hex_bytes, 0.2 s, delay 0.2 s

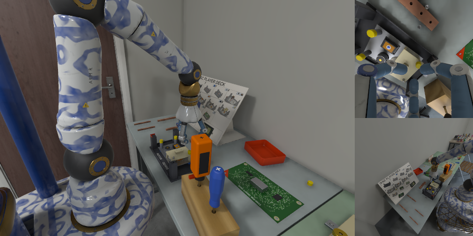R 40 338 554, 0 100 1, 56 0 -83, 26, tips 0 -22 133, 18 10 133, -18 11 133. Base. Camera 437, 0 40 92, 100 0 0

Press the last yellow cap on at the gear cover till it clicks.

800800800800800800D078008008008008008008008008007AE664805
